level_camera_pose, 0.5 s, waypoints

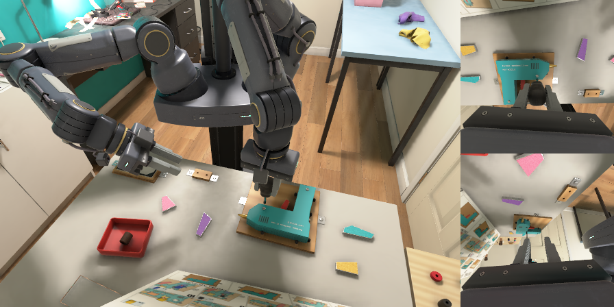R -142 453 430, 78 62 4, -5 0 100, 30. L 72 487 383, 1 100 3, -92 -1 40, 31. Base. Camera 616, -2 70 72, 100 2 0
R465613358578562504495500600030 L518622346501600503408499540031 B500500500

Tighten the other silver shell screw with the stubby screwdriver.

L518626345501600503408499540000
